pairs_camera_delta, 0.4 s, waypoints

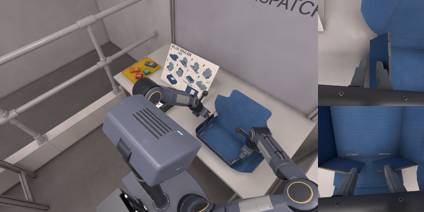R 471 253 936, 12 57 81, 72 -62 33, 51. L 287 51 1049, 57 35 74, 55 51 -66, 19. Base. Camera 1831, -9 -59 -80

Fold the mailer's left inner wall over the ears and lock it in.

R: position x=-11 y=+1 z=+18 rotation rx=+0.8 ry=+2.5 rz=+3.2 grip=-28 | L: position x=+4 y=+0 z=+0 rotation rx=+2.8 ry=-0.2 rz=-1.4 grip=+27 | base forward=+0 left=+0 turn_left=+0.0
